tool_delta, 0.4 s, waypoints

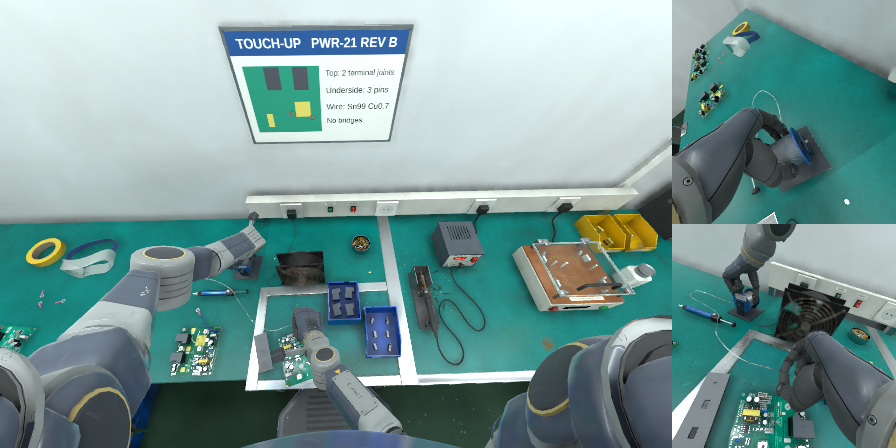R -127 829 214, -43 90 11, -3 -14 99, 0, tips 17 41 108, 19 50 108, 7 45 64, -10 42 58, -22 41 52. L -331 846 443, 11 99 13, 99 -10 -8, 41, tips 15 -17 124, 23 -74 126, 6 -74 125, -10 -43 56, -22 -42 51. Base. Head -2 54. Camera 900, 0 81 58, 100 0 0

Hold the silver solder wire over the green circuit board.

R500499500t501506497i501494496m500499500r500500500l501499501 L500500500500500500501t500501500i500498500m500499500r500500500l501501501 B500500500
